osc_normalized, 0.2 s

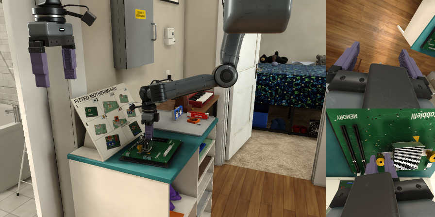R 407 -153 846, 0 0 -100, -3 100 0, 20. L 451 419 1219, 0 0 -100, 0 -100 0, 94. Base. Camera 65 946 1321, 23 -93 -28, -97 -24 0

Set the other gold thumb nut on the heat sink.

[-0.001, 0.002, 0.000, 0.000, 0.000, 0.000, 0.26, 0.000, 0.000, 0.000, 0.000, 0.000, 0.000, -1.00, 0.000, 0.000, 0.000]
